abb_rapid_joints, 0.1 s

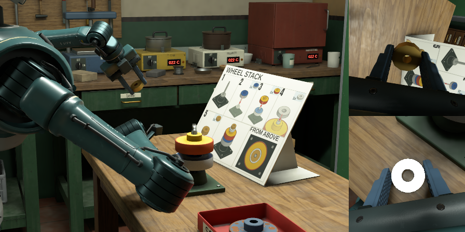R joints 51 35 -82 124 -149 67 43, 388 -2 17, 42 43 -80, 72 -69 1, 49. L joints 91 76 -82 125 -119 81 139, 478 345 217, 59 17 -79, 80 -8 59, 40. Torso joints 379. Base. Camera -119 -1277 513, 40 89 -22, 91 -41 0
T_ROB_R: MoveAbsJ [50.8,34.9,-81.6,123.9,-149.5,66.5,43.0], vmax, fine, tool0;
T_ROB_R: g_MoveTo 49.4;
T_ROB_L: MoveAbsJ [91.2,75.5,-81.6,124.8,-118.8,81.4,138.6], vmax, fine, tool0;
T_ROB_L: g_MoveTo 40.1;
Set_torso [378.9];
Set_base [0.0,0.0,0.0];

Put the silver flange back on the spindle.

T_ROB_R: MoveAbsJ [52.2,34.6,-80.3,125.7,-147.6,69.1,43.6], vmax, fine, tool0;
T_ROB_R: g_MoveTo 39.4;
T_ROB_L: MoveAbsJ [91.3,75.6,-81.6,124.8,-118.8,81.4,138.7], vmax, fine, tool0;
T_ROB_L: g_MoveTo 0.4;
Set_base [-0.2,0.0,0.0];
